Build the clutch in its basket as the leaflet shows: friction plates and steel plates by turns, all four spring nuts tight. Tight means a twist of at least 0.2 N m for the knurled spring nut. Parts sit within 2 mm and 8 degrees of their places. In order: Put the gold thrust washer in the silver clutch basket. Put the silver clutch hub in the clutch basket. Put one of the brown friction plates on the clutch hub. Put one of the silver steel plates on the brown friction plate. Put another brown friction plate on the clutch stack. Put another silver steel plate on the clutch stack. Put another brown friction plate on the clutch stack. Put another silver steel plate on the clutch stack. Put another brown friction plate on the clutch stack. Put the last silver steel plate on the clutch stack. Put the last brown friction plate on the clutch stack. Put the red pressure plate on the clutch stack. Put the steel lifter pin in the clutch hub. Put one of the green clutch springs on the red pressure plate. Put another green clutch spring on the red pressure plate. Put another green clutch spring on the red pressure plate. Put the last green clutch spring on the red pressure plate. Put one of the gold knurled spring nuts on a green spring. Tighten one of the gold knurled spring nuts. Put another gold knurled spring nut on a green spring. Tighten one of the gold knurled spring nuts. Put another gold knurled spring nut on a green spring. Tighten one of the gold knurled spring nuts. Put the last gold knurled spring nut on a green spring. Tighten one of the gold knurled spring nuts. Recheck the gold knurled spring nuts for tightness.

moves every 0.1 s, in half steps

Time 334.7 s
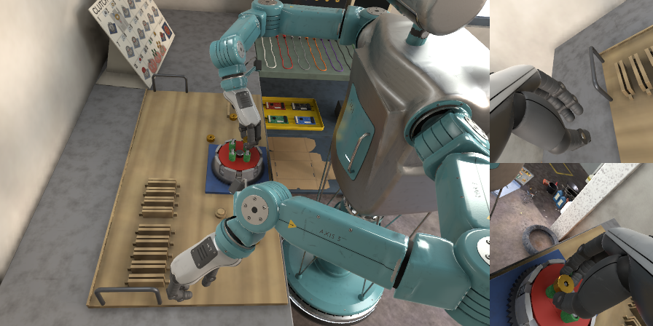C546 R514648413502600502535501406018t515530624i523565625m506562624e526603500 L491646312500600500589500546021t515471625i523436626m507435626e579587291

R501502502503592503500t502512497i500493498m500495498
R500502500501588502500m500494498
R500500500501586502500e506448513
R502500499503586503500
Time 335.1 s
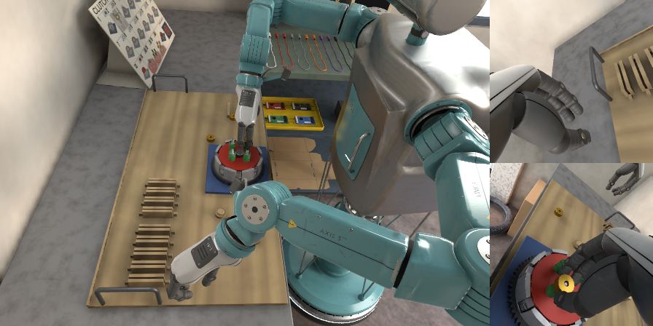C546 R514648413502600503471503404017t514531624i525564625m507562624e528594507 L491646312500600500589500546021t515471625i523436626m507435626e579587291

R502502499503588503500
R500500500501594502500e489482455
R499500498500604503500
R499502498501612504500e484488410
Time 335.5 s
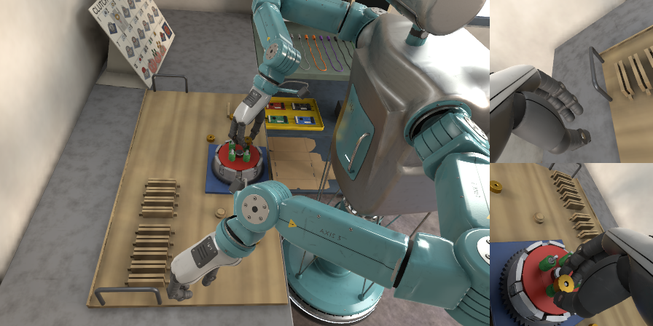C546 R515648413503600502416504445017t514530624i525563625m507562624e526589498 L491645312500600499589500546021t515471625i523436626m507435626e579588291

R499500498503614503500
R499500498504594502500t502507498i499498499m499498499
R499502498504552502500t501501500i500499500m500499500
R499500498501498502500t501499500i500501500m500501500
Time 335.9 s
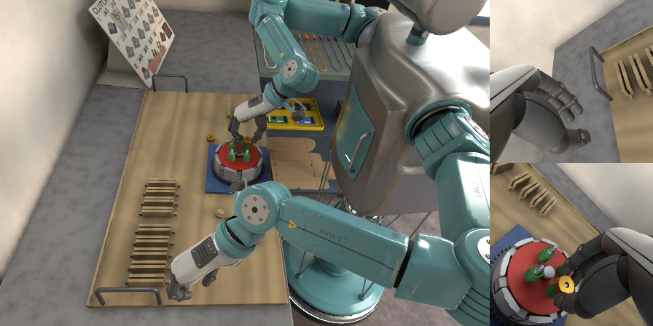C546 R515648413502600502400502504018t514530624i524563625m506562624e524589481 L491646312500600500589500546021t515471625i523436626m507435626e579587291

R500500500499440498500t501499500i500502500m500502500e502496557
R498502501499402496500t501499500i500503500m500503500
R500502500499388496500e514504597
R502502499497390497500
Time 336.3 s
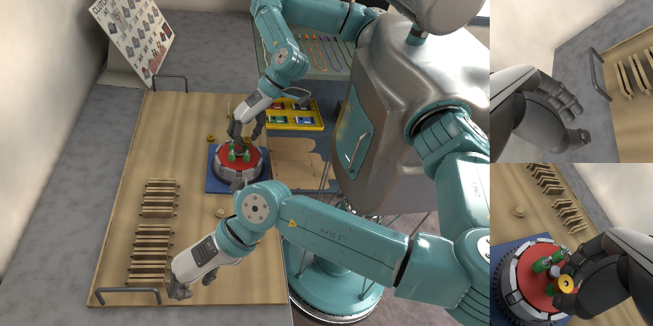C546 R514648413502600503414503449021t514528624i524566625m506562624e525589497 L491645312500600499589500546021t515471625i523436626m507435626e579588291

R500502497497400497500m501504501e516500561
R500500500497408497500i500499500
R498498501496414495500m501500500
R497498500496416495500m499500500
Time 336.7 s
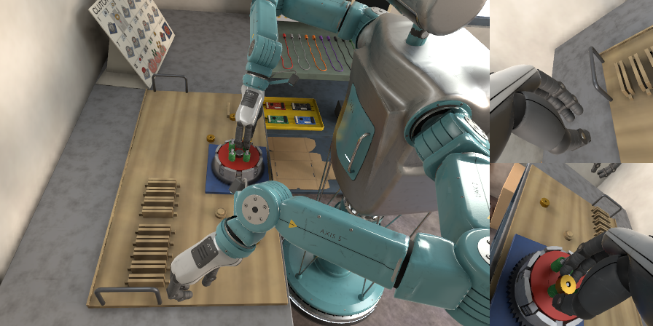C546 R515648413502600503467504406023t514527624i524566625m507566625e528590506 L491645312500600500589500546021t515471625i523436626m507435626e579587291

R499498498497414497500t501504500i499498501m499501501e493548488
R500500500497408497500t501505500i499496500e489570470
R500502500497406497500t501505500i500495500
R502502499499432498500t500501500i500498500m501500500
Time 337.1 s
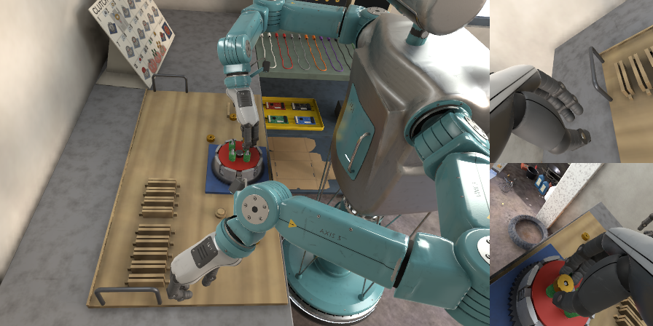C546 R514647413502600502532501405019t515530625i524566626m506564625e526602501 L491645312500600499589500546021t515471625i523436626m507435626e579587291

R504502499500472500500t500505498i499494498m501500500
R503504500501528502500t500511496i498492497m500498499
R500504500503574503500i499494498
R498502501503590503500t502509498m499499500
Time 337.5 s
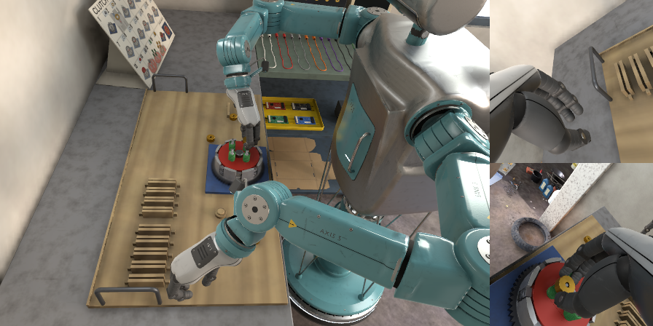C546 R515648413502600502528501404017t514531624i524563625m507563624e527601503 L491645312500600500589500546021t515471625i523436626m507435626e579587291

R498502501504588502500t503510498m500498500e509452527
R499500498503586503500t503512497i499493498m500496499e505446509
R500502500501588502500
R500502500501588502500e495472478
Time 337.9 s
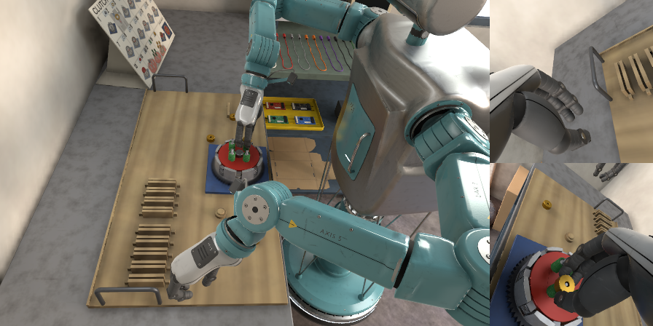C546 R515648413502600503456504410017t514531624i525563625m506563625e528592506 L491645312500600500589500546021t515471625i523436626m507435626e579587291

R499500498501594502500
R499500498503604503500
R497500500503612503500e484486410
R497502500503614503500
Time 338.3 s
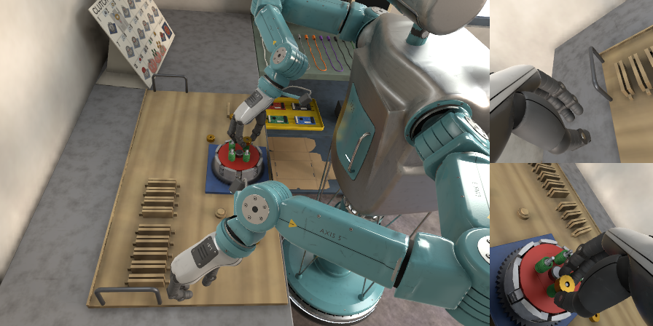C546 R515648413503600502407503464017t513531624i525563625m506563625e525588493 L491645312500600499589500546021t515471625i523436626m507435626e579587291

R497502500503594503500t503507498i499497499m500499499
R500502500503552503500t501501500i500499500m499500500
R498500501501520502500t501499500i500501500m500501500
Rt501499500i500502500m500502500
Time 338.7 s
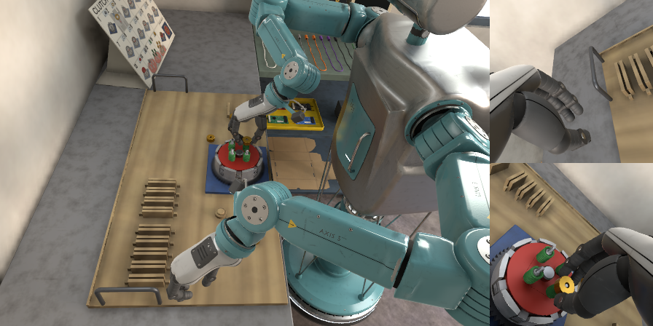C546 R514648413501600502400501508019t513529624i525563625m506564625e524589481 L491646312500600499589500546021t515471625i523436626m507435626e579587291

Rt501499500i500503500m500503500
Rm500502500
hold
R500502500500478497500
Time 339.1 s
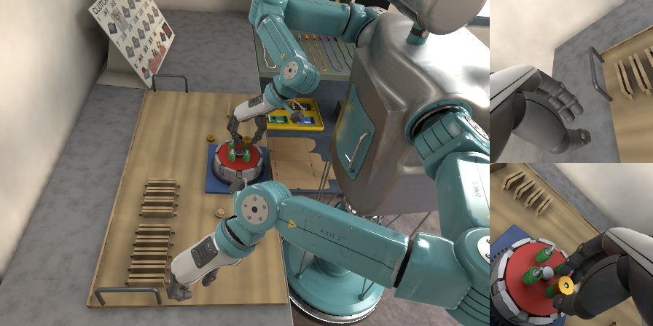C546 R514648413502600502400501508024t513527624i525566625m506566625e524589481 L491645312500600500589500546021t515471625i523436626m507435626e579587291

R500502500500434497500e502496560
R500500500497402497500t501500499
R502500499496388495500e515502598
R500502497497390497500t500500499
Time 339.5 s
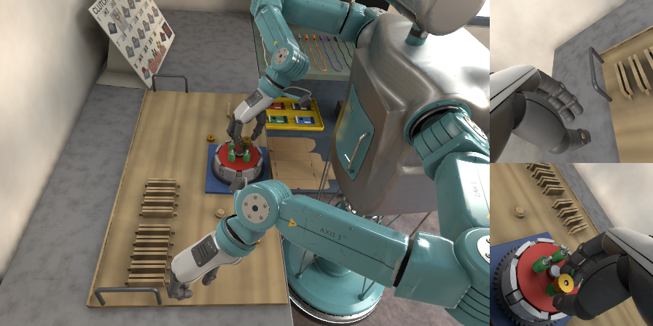C546 R515648413502600503414503449022t514528624i525567625m506563624e525589497 L491645313500600500589500546021t515471625i523436626m507435626e579587291

R500502497497400497500t499500501m501504502e516498561
R500502500497410497500t500499501
R498498501496414495500i499500500
R497498500496418495500
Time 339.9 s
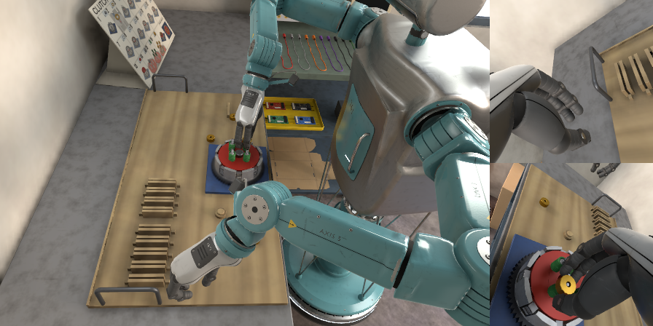C546 R515648413502600504467504406025t514527624i525566625m507567626e528590506 L491645312500600500589500546021t515471625i523436626m507435626e579588291

R497498500496418498500t501504500i499497500m500497500e494548492
R499502498499410498500t501506500i500495500m500494500e489572473
R500502500497404497500
R502500499497430497500t500501500i500499500m500499500
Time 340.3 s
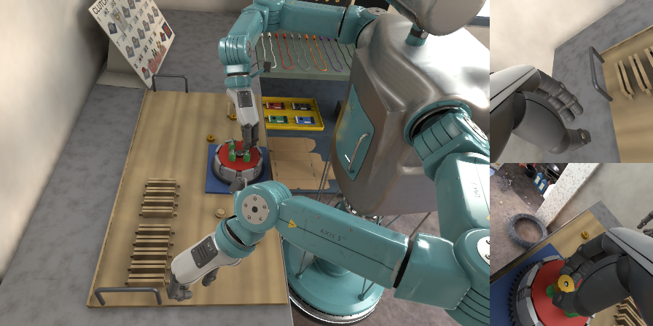C546 R514648413502600502531502405019t515530625i524565626m506562626e526602501 L491646312500600499589500546021t515471625i523436626m507435626e579588291

R503502500500468500500t500505498i499496499m500500499
R504502502503522503500t500511497i499494498m500498498
R501502502503570503500t501514496i499492498m500496498
R501502502503590503500
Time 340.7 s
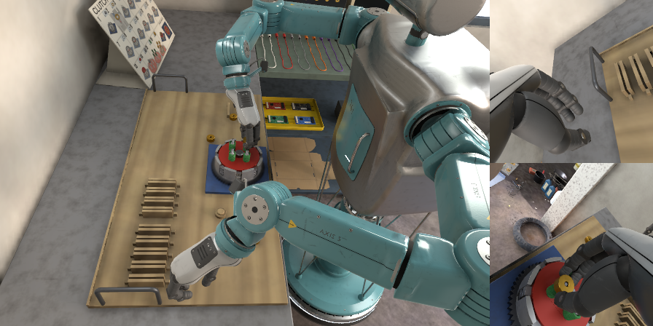C546 R514648413502600503521502402017t513531624i524564626m507563625e526601503 L491645312500600500589500546021t515471625i523436626m507435626e579588291

R500502500501590502500e511452532
R500500500501586502500
R501500502501586502500t504512496e502452493
R502502499501588502500
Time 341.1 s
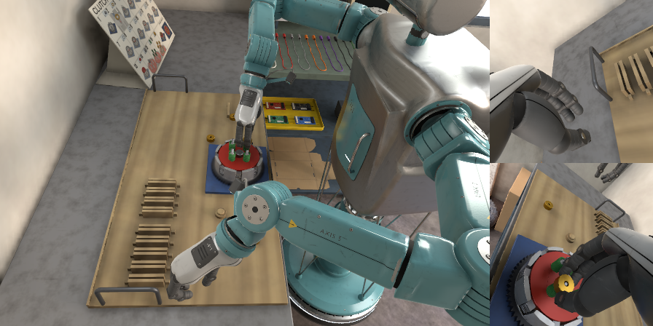C546 R514648413502600503458504409017t513531624i524564626m507562625e528591506 L491645312500600500589500546021t515471625i523436626m507435626e579587291

R500500497501594502500
R499500498503604503500
R499500498503610503500e484486410
R499500498503614503500
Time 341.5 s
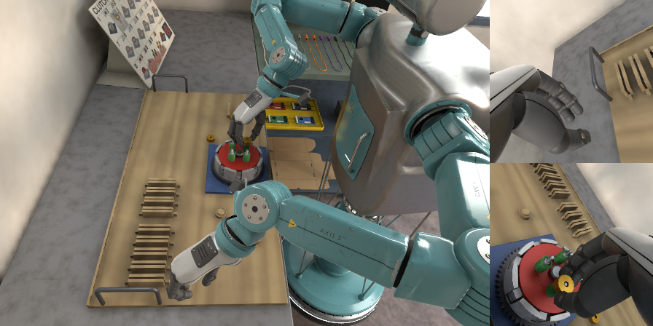C546 R514648413503600503412504453017t514531624i524563626m507562625e525588494 L491645312500600499589500546021t515471625i523436626m507435626e579587291

R499500498503598503500t503508498i499496499m500498499
R502502499503556503500t501501500i500499500m500499500
R500502500501504502500t500499500i500501500m500501500
R500502500500446497500i500502500m500502500e503492549
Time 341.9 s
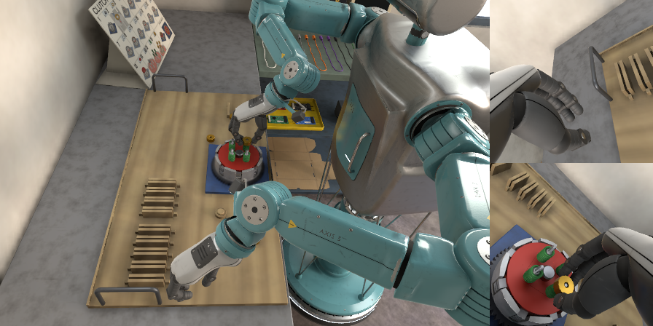C546 R514648413501600502400501503019t513528624i524563626m507562625e524588482 L491646312500600500589500546021t515471625i523436626m507435626e579587291

R500500500499404496500t501499500i500503500m500503500
R500500500499388496500t501499500i500503500m500503500
R500502497497390497500m500505501
R500502497497400497500e516496561
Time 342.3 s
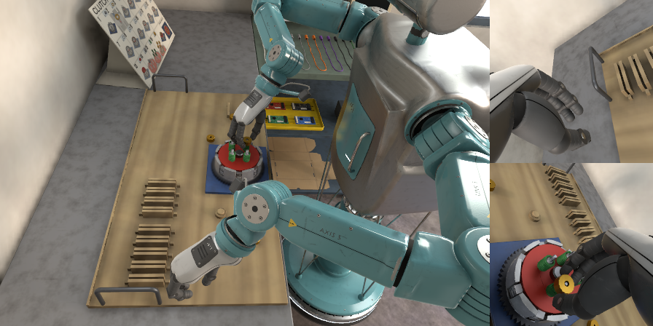C546 R515648413502600503425504434023t514527624i524567626m506565625e526590500 L491646312500600500589500546021t515471625i523436626m507435626e579587291

R500500500496410495500i500501500m500502500
R498498501496416495500
R497498500497418497500
R497500500497418497500t501502500i499497500m500498500e495546497
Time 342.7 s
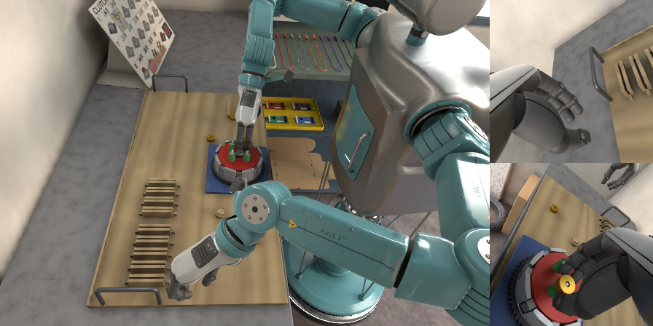C546 R514648413502600503480503402025t514527624i524568626m506567625e528591506 L491645312500600500589500546021t515471625i523436626m507435626e579587291

R499500498497410497500t501505500i499494500m500496500e490572478
R500502500497404497500i500494500m500496500
R503500500499426498500t500504500i500499499m500496500
R504502499500464500500t500503499i499495498m500501500
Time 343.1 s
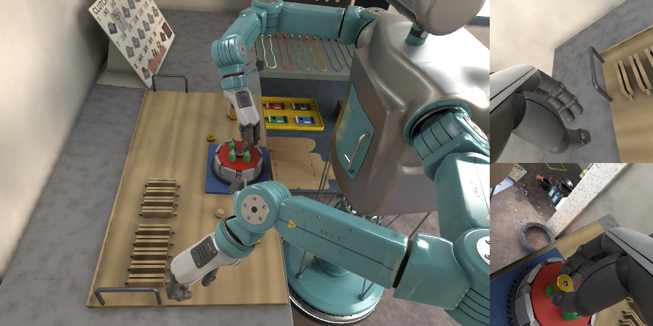C546 R514648413502600502540501408018t515530625i524565626m506562625e525602499 L491646312500600500589500546021t515471625i523436626m507435626e579587291

R503502500501516502500t500508497i499493497m500500499
R501502502504566502500t501513496i499491498m500498498
R500502503504590502500i499492498
R500502500503590503500t502511497m500496499
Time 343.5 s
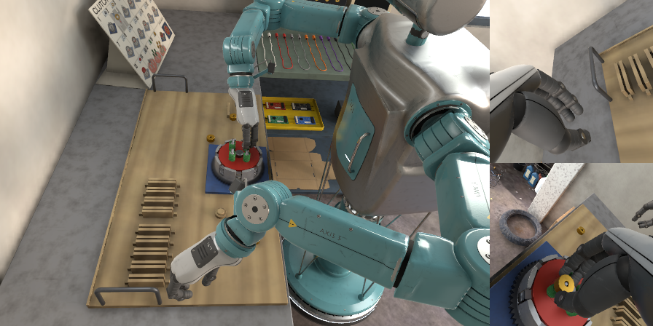C546 R514648413502600503506503400017t514532624i524564625m506563624e527599505 L491645312500600500589500546021t515471625i523436626m507435626e579587291

R500500500503586503500e507448515
R500500500501586502500t503511497
R500500500501588502500e497466480
R500500500501592502500
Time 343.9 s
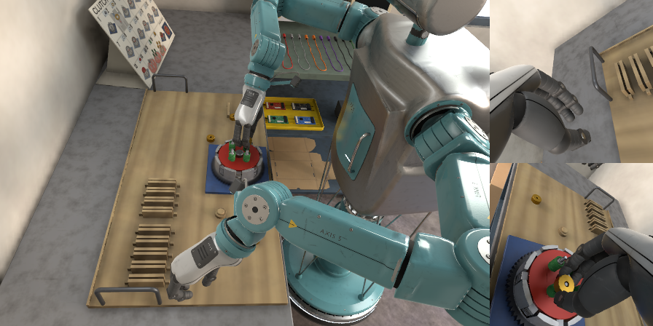C546 R515648413502600503445504417017t514531624i524564625m506563625e527590505 L491646312500600500589500546021t515471625i523436626m507435626e579587291

R499500498503602503500
R499500498501610504500
R499500498501614504500e487492400
R499502498503602503500t502508498i499496499m500498499
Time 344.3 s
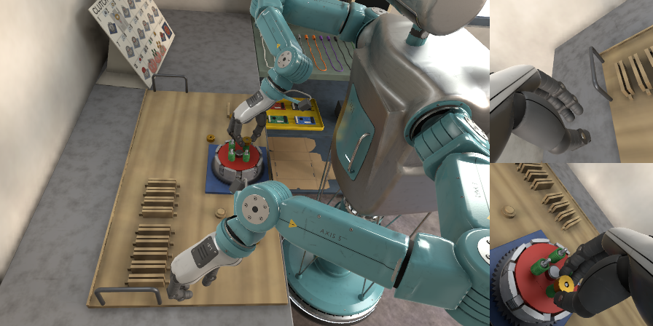C546 R515648413502600502402502480017t514531624i524563625m507562625e524588489 L491645312500600499589500546021t515471625i523436626m507435626e579587291

R499502498503562500500t501502500i500499500m500499500
R500500500502524499500t501500500i500501500m500501500
Rt501499500i500502500m500502500
R500502500500500500500t501499500i500503500m500503500
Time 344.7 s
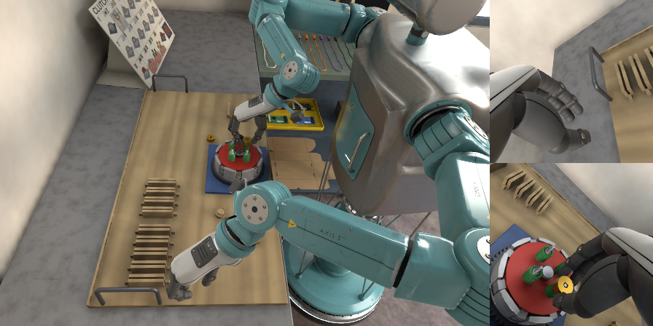C546 R515648413502600502400502508020t514529625i524564625m507563625e524588481 L491646312500600499589500546021t515471625i523436626m507435626e579587291

R499502498
hold
R500500500500486500500t501500499
R500500500499444498500e503494552
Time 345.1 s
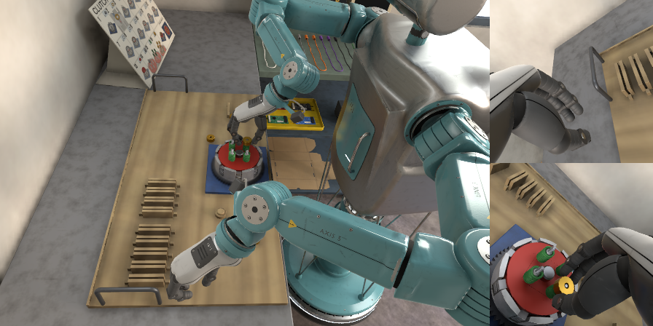C546 R514648413502600502400502504024t515527624i524567625m507566625e524588482 L491646312500600500589500546021t515471625i523436626m507435626e579587291

R500500500499406496500
R501500502497390497500e513504600
R499504498497390497500
R499502498497398497500m500503501e517502569
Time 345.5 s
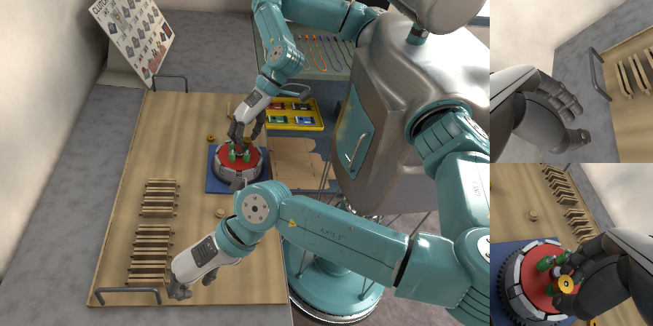C546 R514648413502600504424504436023t515528624i524567625m506565625e526588500 L491645312500600500589500546021t515471625i523436626m507435626e579587291

R500500500496408495500
R500498500496414495500t500499501m500501500
R499500498497418497500
R499500498497418497500i499498500m500499500
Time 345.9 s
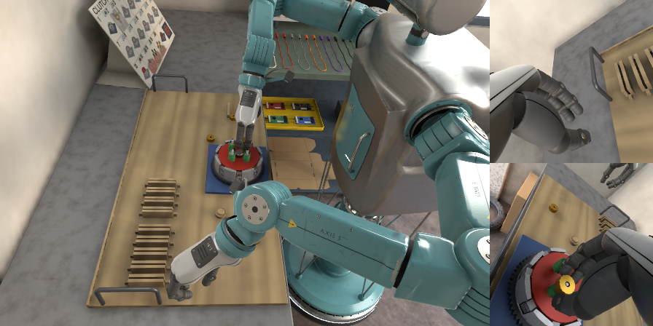C546 R514648413502600503478504402025t515527624i524567625m506566625e528591506 L491645312500600500589500546021t515471625i523436626m507435626e579587291

R499500498497412497500t500505500i499495500m500496500e490568478
R500500500497404497500t500506500i500495500
R501500502497422497500i500497500m500496500
R503502500499460498500t500501499m500501500
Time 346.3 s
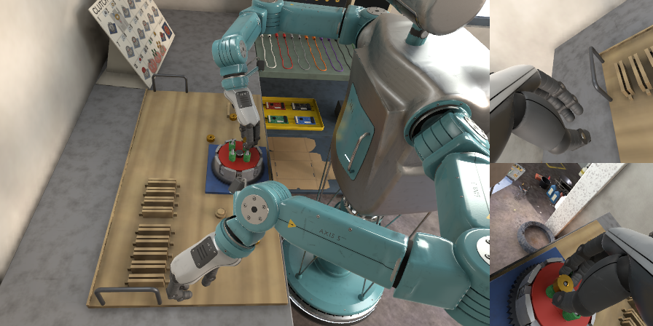C546 R514648413503600502539501408019t515530625i524565626m506562625e525602499 L491646312500600500589500546021t515471625i523436626m507435626e579587291

R503502500501512502500t500506498i499495498m500499499
R501502502503562503500t501511497i499493498m500497499
R500502503503586503500t501514496i499493497m500496498
R498502501503588503500t503512496i499493498
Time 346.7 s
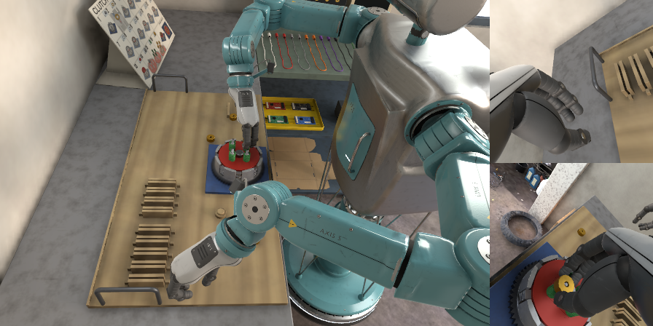C546 R514648413502600502508502400017t514531624i524563625m506563625e527599505 L491645312500600500589500546021t515471625i523436626m507435626e579587291

R500500500503584503500m500494498e507450515
R500500500501584502500t503511497e503446497
R500500500501584502500i498493498
R500500500501588502500
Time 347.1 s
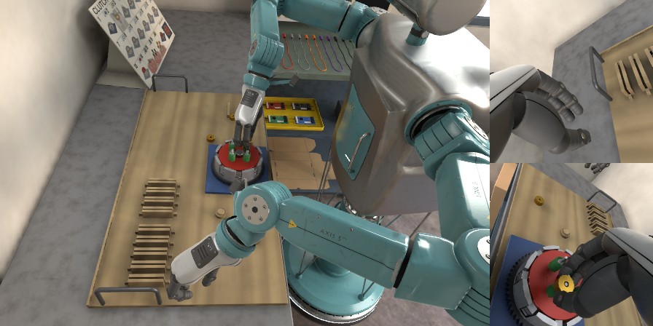C546 R515648413502600503448504414017t515531624i524563625m506562625e528589505 L491646312500600500589500546021t515471625i523436626m507435626e579587291

R500500500501598502500
R499500498503608503500
R499500498503612503500e485488402
R499500498503608503500t501510498i499495499m500497499
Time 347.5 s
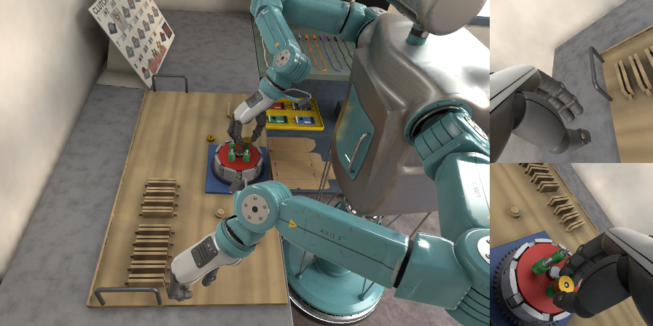C546 R514648413502600502403503474017t515530624i524563625m507562625e525587490 L491645312500600499589500546021t515471625i523436626m507435626e579587291

R500502500501574502500t501504499i500498499m500499499
R500500500501528502500t501500500i500501500m500501500
R498500501500466500500t501499500i500502500m500501500
R500502500497416497500t501499500i500503500m500502500e506496577
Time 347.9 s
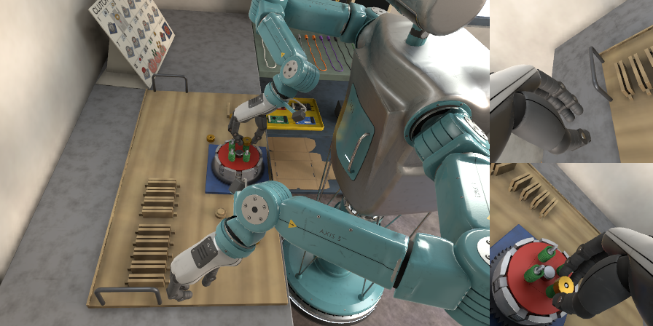C546 R514648413502600503400502495020t515528625i524564625m507563625e524588484 L491645312500600500589500546021t515471625i523436626m507435626e579587291

R500502500499392496500t501499500i500503500m500502500
R500502500499388496500
R500502497496394495500m500505501e517508576
R502500499496404495500e516494551
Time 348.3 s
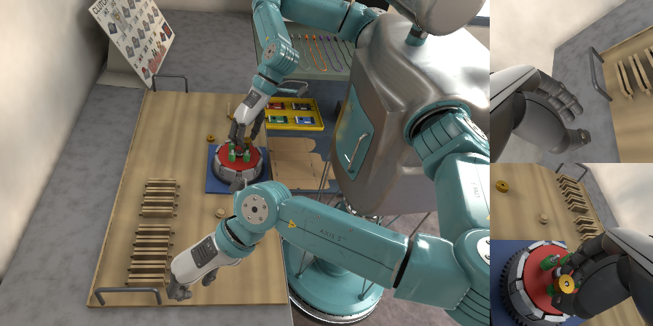C546 R514648413502600504433504426023t516527624i524567625m506565625e527589502 L491646312500600500589500546021t515471625i523436626m507435626e579588291

R500498500497412497500m500501500
R497498500496418498500
R499498498495420497500
R499500498497414497500t499506500i500496500m500496500e490568485
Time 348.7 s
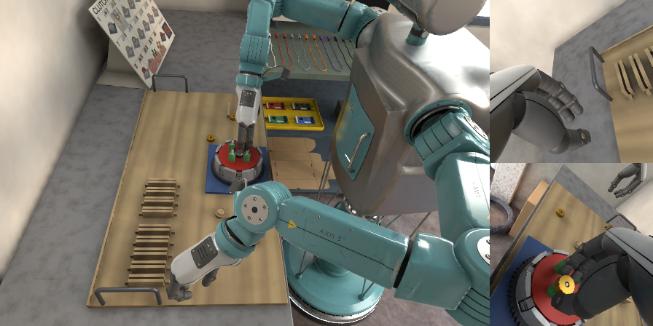C546 R514648413502600503488503401024t516527625i524567625m506566625e528591506 L491646312500600500589500546021t515471625i523436626m507435626e579587291

R500500500497404497500
R500502500497414497500i500496500m500496500
R502502499499448498500t500503499i499498500m500501500
R503502500501496502500t501507497i499495498m500500499
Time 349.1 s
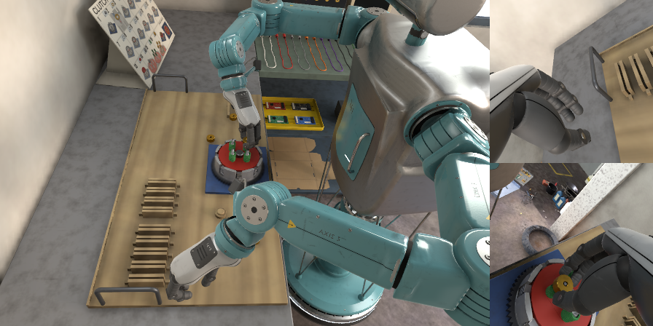C546 R514648413503600502543500410018t515530625i524565626m506562625e525602498 L491646312500600500589500546021t515471625i523436626m507435626e579587291

R503502503503548503500t501512496i499493498m500497499
R501502502504582502500t502513496m500496498
R500502500504588502500i499493498
R500500500501584502500m500495498
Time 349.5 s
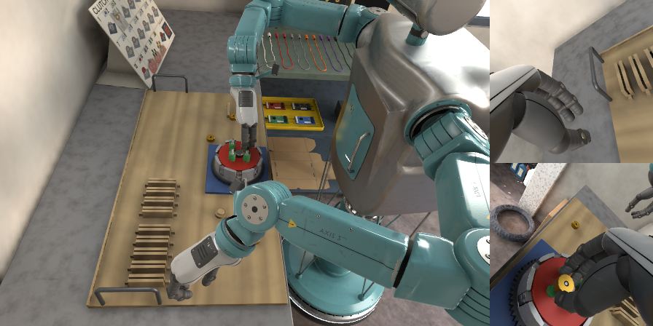C546 R514648413502600503497503400017t514532624i524564625m506563624e527597505 L491645312500600500589500546021t515471625i523436626m507435626e579587291

R500500500500582503500e505450503
R503500500503584503500m500496499
R502500499503586503500
R499500498501594502500
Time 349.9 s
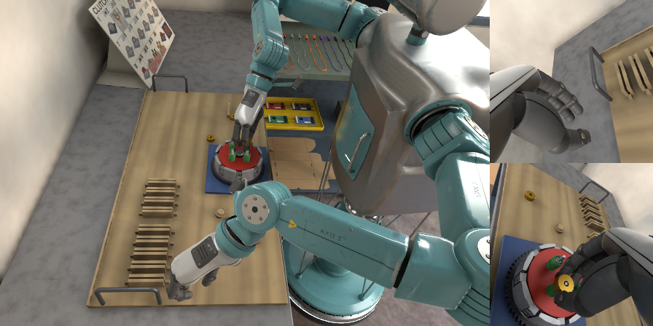C546 R515648413502600503439504421017t514532624i524564625m506562625e527589504 L491645312500600500589500546021t515471625i523436626m507435626e579587291

R499500498501606502500
R499500498503612503500e485486404
R499500498504614505500t503512497
R499502498503588503500t502506498i499497499m500499499
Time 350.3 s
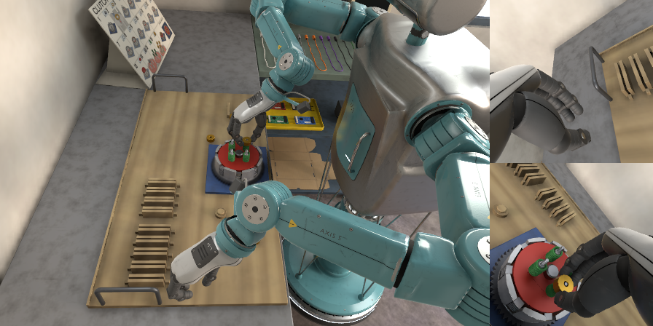C546 R515648413502600502403503478017t514531624i524564625m507562625e524587486 L491645312500600499589500546021t515471625i523436626m507435626e579587291

R499500498501544502500t501500500i500501500m500501500
Rt501499500
Rt501499500i500502500m500502500
Rt501499500i500503500m500502500
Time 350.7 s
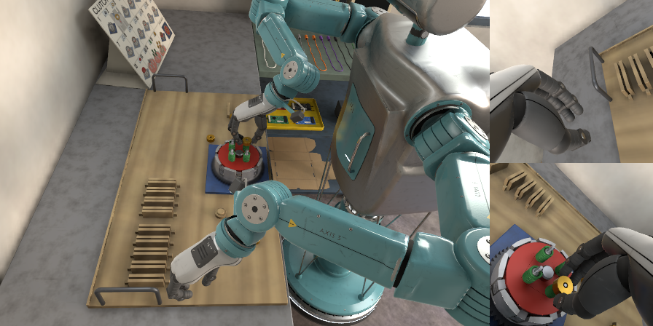C546 R514648413502600502400502507020t513528624i524565625m507563625e524588481 L491645312500600499589500546021t515471625i523436626m507435626e579587291

Ri500501500m500502500
hold
R500502500500502500500
Rt501501499
